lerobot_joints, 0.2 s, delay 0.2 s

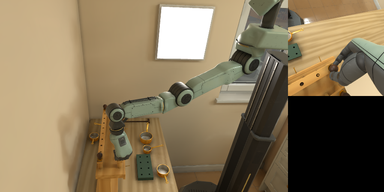R joints -28 66 26 10 -94 -103, 703 337 349, 30 -33 -89, -59 67 -45, 9, tips 18 36 148, 21 76 150, 8 53 76, -13 50 68. Torso joints 833. Base. Camera 571 1096 1147, 3 -86 -51, -100 -7 5
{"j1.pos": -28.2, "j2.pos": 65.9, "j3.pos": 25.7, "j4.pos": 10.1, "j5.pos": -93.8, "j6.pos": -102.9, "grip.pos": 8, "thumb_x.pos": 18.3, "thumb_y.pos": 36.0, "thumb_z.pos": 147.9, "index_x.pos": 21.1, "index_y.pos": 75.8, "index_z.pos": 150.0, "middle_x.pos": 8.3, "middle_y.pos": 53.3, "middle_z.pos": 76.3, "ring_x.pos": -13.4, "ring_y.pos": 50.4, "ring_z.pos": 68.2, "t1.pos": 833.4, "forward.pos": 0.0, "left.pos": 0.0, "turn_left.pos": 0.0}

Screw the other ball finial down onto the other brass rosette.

{"j1.pos": -26.9, "j2.pos": 63.6, "j3.pos": 30.3, "j4.pos": 10.1, "j5.pos": -89.7, "j6.pos": -68.0, "grip.pos": 0, "thumb_x.pos": 24.0, "thumb_y.pos": 68.5, "thumb_z.pos": 135.5, "index_x.pos": 26.7, "index_y.pos": 41.9, "index_z.pos": 135.0, "middle_x.pos": 8.3, "middle_y.pos": 53.6, "middle_z.pos": 75.8, "ring_x.pos": -13.4, "ring_y.pos": 50.3, "ring_z.pos": 68.3, "t1.pos": 833.3, "forward.pos": 0.1, "left.pos": 0.0, "turn_left.pos": 0.0}
